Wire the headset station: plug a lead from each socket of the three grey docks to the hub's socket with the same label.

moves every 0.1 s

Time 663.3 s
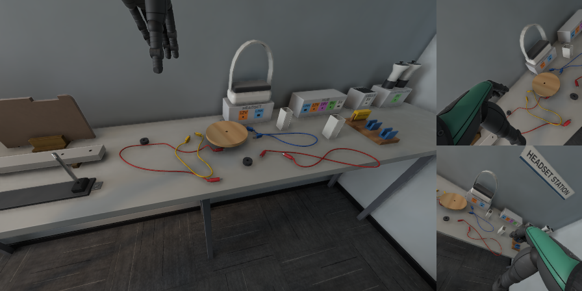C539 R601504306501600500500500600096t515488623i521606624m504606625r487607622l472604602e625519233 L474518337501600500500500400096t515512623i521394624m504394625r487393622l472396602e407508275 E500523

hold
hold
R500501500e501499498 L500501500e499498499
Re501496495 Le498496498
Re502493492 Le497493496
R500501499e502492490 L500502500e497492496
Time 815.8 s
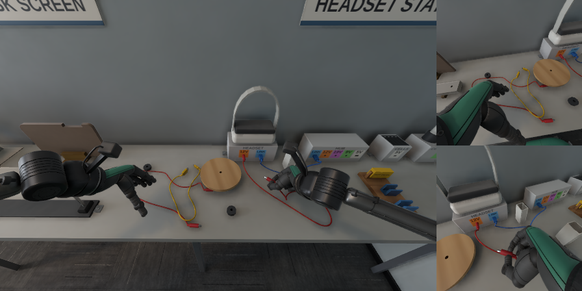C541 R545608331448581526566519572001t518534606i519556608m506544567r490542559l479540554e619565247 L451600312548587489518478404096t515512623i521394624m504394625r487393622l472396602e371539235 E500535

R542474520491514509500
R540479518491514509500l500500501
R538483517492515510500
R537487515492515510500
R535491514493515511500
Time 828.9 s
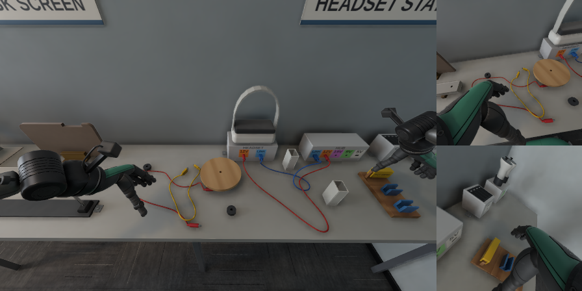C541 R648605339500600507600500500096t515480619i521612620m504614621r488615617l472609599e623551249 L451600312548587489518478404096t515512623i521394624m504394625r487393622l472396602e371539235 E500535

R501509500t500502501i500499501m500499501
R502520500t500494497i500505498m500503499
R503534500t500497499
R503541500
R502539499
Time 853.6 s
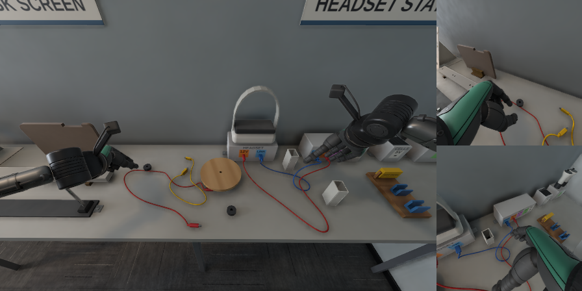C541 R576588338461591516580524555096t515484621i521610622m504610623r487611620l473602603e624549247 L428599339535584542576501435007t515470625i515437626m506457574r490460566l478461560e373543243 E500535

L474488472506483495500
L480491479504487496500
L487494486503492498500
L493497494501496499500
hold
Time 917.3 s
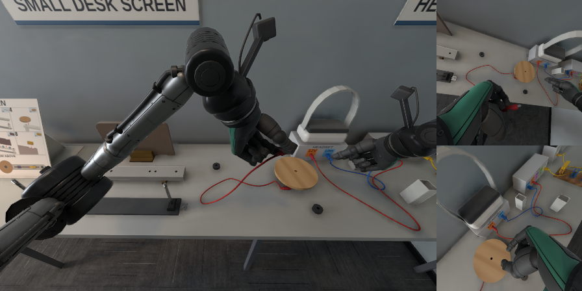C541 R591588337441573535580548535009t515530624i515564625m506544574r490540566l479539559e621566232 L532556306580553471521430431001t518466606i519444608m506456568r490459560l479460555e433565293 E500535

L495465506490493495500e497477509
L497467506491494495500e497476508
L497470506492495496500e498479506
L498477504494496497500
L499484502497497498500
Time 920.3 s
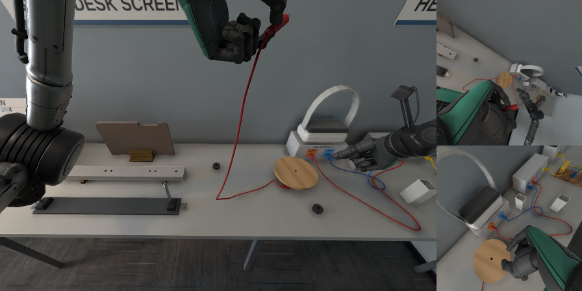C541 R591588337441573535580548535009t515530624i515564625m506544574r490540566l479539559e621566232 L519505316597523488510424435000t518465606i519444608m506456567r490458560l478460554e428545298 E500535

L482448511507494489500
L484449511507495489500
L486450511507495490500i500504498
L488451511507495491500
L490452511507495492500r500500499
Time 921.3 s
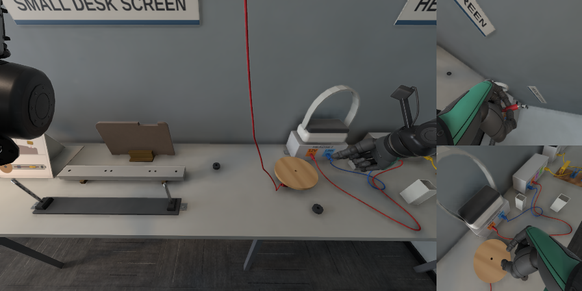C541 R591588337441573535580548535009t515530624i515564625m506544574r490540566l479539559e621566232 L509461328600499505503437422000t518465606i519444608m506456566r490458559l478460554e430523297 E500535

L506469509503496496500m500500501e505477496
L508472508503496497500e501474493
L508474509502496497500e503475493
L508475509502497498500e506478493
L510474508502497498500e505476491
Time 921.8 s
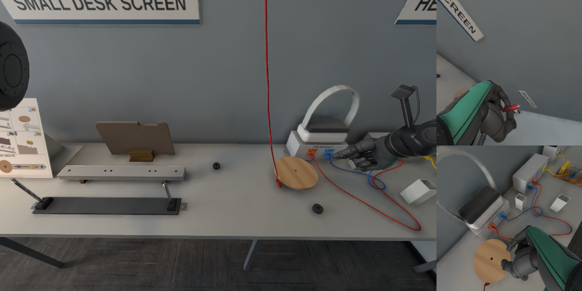C541 R591587337441573535580548535009t515530624i515564625m506544574r490540566l479539559e622566232 L513445333599494510505441419000t518465606i518444608m507456567r490458559l478460554e433511294 E500535

L508479506502497498500e501479491
L505485504502498498500
L502491503
hold
L500499501500499500500
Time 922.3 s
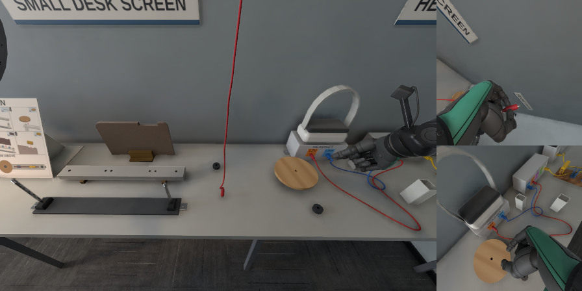C541 R591588337441573535580548535009t515530624i515564625m506544574r490540566l479539559e621566232 L515439335599492513506443418000t518465606i518444608m507456567r490458559l478460554e434504292 E500535

hold
hold
hold
hold
hold
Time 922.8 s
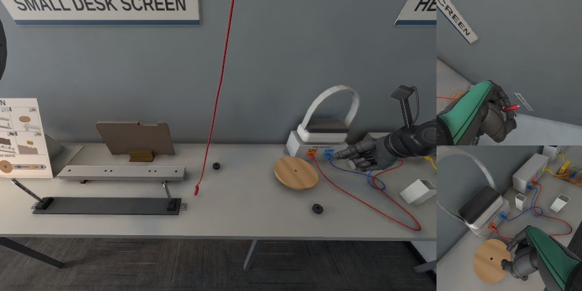C541 R591588337441573535580548535009t515530624i515564625m506544574r490540566l479539559e621566232 L515439335599492513506443418000t518465606i518444608m507456567r490458559l478460554e434504292 E500535

hold
L500500499
hold
hold
hold
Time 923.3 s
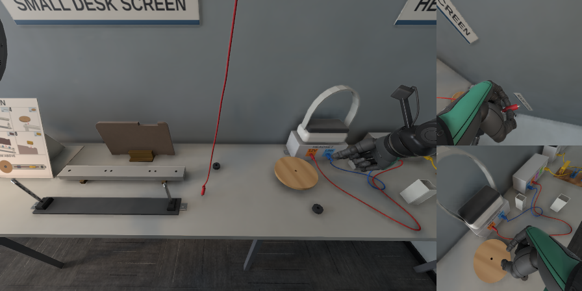C541 R591588337441573535580548535009t515530624i515564625m506544574r490540566l479539559e621566232 L515439335599492513506443418000t518465606i518444608m507456567r490458559l478460554e434504292 E500535

hold
hold
hold
hold
hold
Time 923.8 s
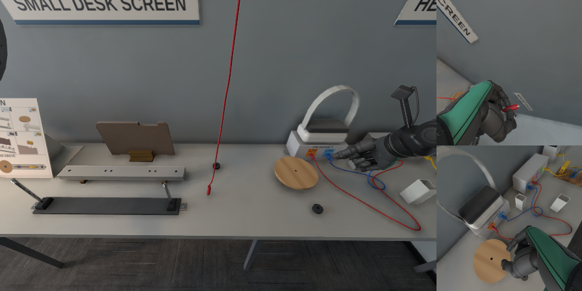C541 R591588337441573535580548535009t515530624i515564625m506544574r490540566l479539559e621566232 L515439335599492513506443418000t518465606i518444608m507456567r490458559l478460554e434504292 E500535

hold
hold
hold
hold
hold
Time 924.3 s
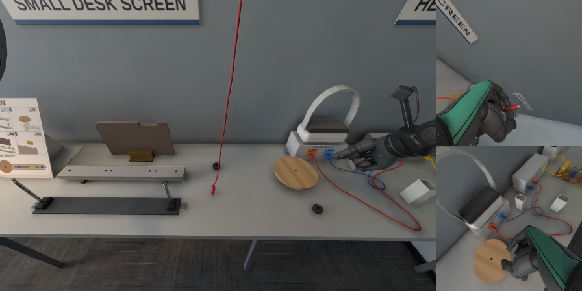C541 R591588337441573535580548535009t515530624i515564625m506544574r490540566l479539559e621566232 L515439335599492513506443418000t518465606i518444608m507456567r490458559l478460554e434504292 E500535

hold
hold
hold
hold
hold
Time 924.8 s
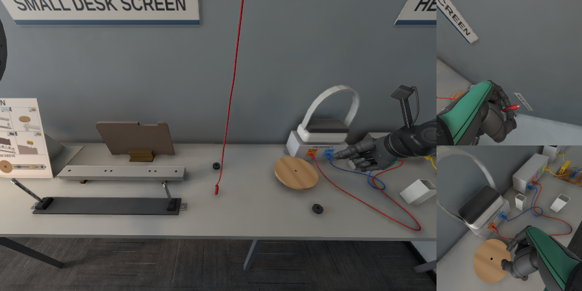C541 R591588337441573535580548535009t515530624i515564625m506544574r490540566l479539559e621566232 L515439335599492513506443418000t518465606i518444608m507456567r490458559l478460554e434504292 E500535

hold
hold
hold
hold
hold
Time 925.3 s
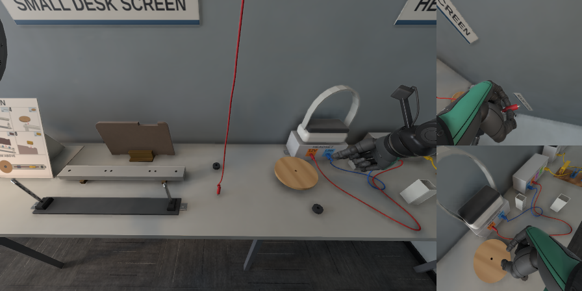C541 R591588337441573535580548535009t515530624i515564625m506544574r490540566l479539559e621566232 L515439335599492513506443418000t518465606i518444608m507456567r490458559l478460554e434504292 E500535

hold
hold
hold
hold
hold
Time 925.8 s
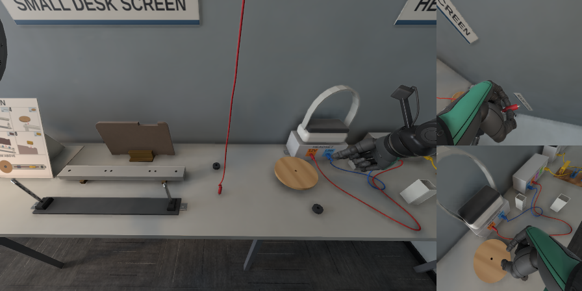C541 R591588337441573535580548535009t515530624i515564625m506544574r490540566l479539559e621566232 L515439335599492513506443418000t518465606i518444608m507456567r490458559l478460554e434504292 E500535

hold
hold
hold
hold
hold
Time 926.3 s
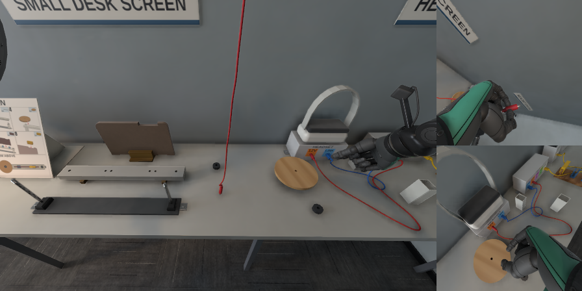C541 R591588337441573535580548535009t515530624i515564625m506544574r490540566l479539559e621566232 L515439335599492513506443418000t518465606i518444608m507456567r490458559l478460554e434504292 E500535

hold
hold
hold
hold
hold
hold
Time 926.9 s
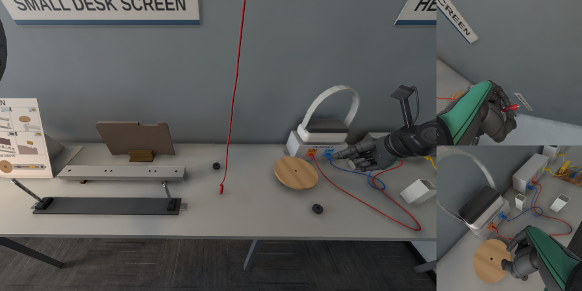C541 R591588337441573535580548535009t515530624i515564625m506544574r490540566l479539559e621566232 L515439335599492513506443418000t518465606i518444608m507456567r490458559l478460554e434504292 E500535

L503500501500501500500
L508501502
L517502505500502500500
L524503507500503500500
L528504508500504500500
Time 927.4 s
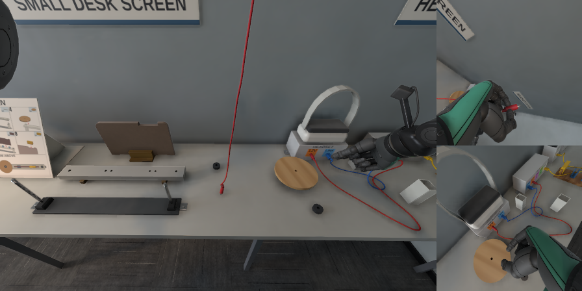C541 R591588337441573535580548535009t515530624i515564625m506544574r490540566l479539559e622566232 L521440337599492511504443418000t518465606i518444608m507456567r490458559l478460554e438504292 E500535

L530504507500504500500
L531505505499504500500
L532506502499504501500
L533507500499504501500
L534508498498504502500e517493494
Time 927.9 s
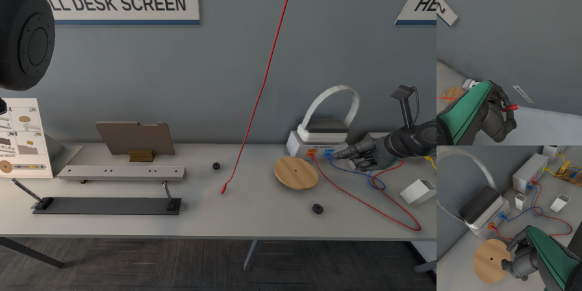C541 R591588337441573535580548535009t515530624i515564625m506544574r490540566l479539559e621566232 L537443339600493503499442419000t518465606i518444608m507456567r490458559l478460554e449503291 E500535

L535510497498504502500e514489493
L535510495498503503500e512487490
L533512492497503503500e510488490
L529514489497503503500e507489492
L524519486497504504500e501493495
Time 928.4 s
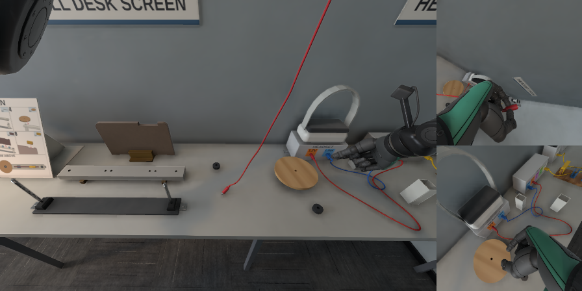C541 R591588337441573535580548535009t515530624i515564625m506544574r490540566l479539559e621566232 L554449336600497497496438422000t518465606i518444608m507456567r490458559l478460554e455497287 E500535

L519522482497504504500e495496498
L513526478496503505500e488496499
L509529474496503505500e485498501
L506530473496503506500
L505531474496503506500
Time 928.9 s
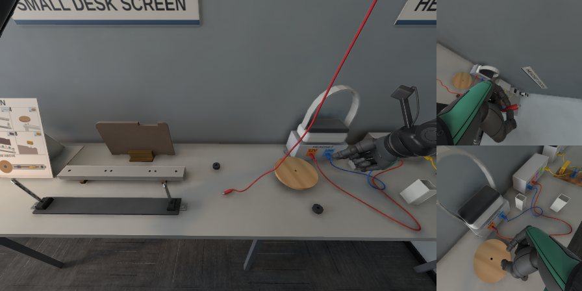C541 R591588337441573535580548535009t515530624i515564625m506544574r490540566l479539559e621566232 L561463324600505492497433426000t518465606i518444608m507456567r490458559l478460554e450496287 E500535

L501532478496503506500
L496533482496503506500
L489534487495502506500
L483534491495502506500
L476535495496501507500e474512505
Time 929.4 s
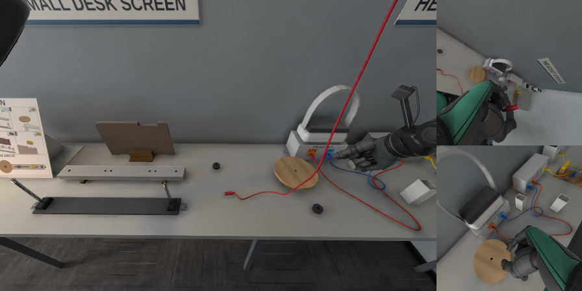C541 R591587337441573535580548535009t515530624i515564625m506544574r490540566l479539559e621566232 L558480316598514487501427431000t518465606i518444608m507456567r490458559l478460554e442501291 E500535

L473536498496501507500e471513504
L471536500495500507500
L471536501495500507500
L470537501495500507500
L470537501496499507500
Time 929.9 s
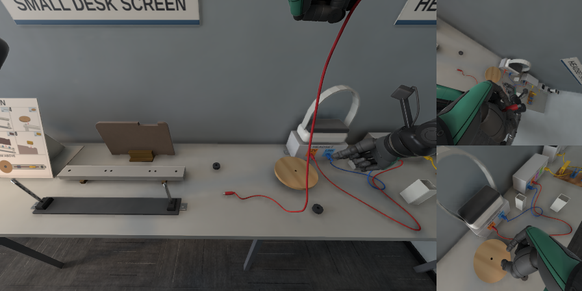C541 R591588337441573535580548535009t515530624i515564625m506544574r490540566l479539559e621566232 L544499315596524486510423437000t518465606i518444608m507456567r490458559l478460554e428509293 E500535

L470535503495498506500
L469534505495496506500
L468532507495494506500
L467531508495493506500e474510492
L466530510494491506500e474507490
